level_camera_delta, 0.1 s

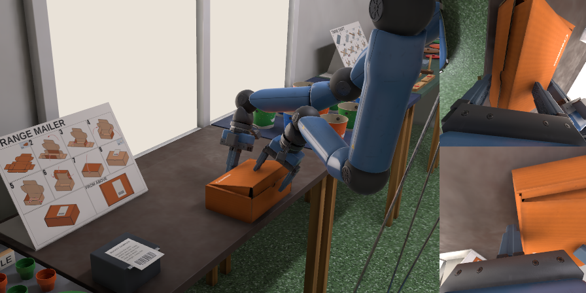R 38 691 1519, -23 91 -35, 83 0 -55, 0. L 154 665 1420, -38 89 25, -74 -46 49, 86. Base. Camera 1513, 0 37 93, 100 -1 0

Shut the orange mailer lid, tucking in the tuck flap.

R500500500500500500500 L502515498500500499499 B500500500
